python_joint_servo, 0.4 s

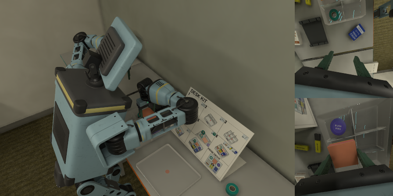R joints 116 14 -95 116 -89 84 12, 346 5 108, -1 0 -100, -100 0 1, 75. L joints 147 63 -104 135 -67 92 135, 329 256 233, -1 0 -100, -91 42 1, 63. Torso joints 443. Base. Camera -100 -811 1012, 37 67 -65, 85 -53 -6
right.servo_j([2.018, 0.237, -1.661, 2.021, -1.549, 1.474, 0.214])
right.gripper.move(0.075)
left.servo_j([2.557, 1.100, -1.809, 2.357, -1.166, 1.602, 2.362])
left.gripper.move(0.063)
torso.move(0.443)
base.move(0.000, 0.000, 0.000)

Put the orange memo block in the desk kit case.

right.servo_j([1.954, 0.234, -1.722, 2.010, -1.638, 1.431, 0.221])
right.gripper.move(0.065)
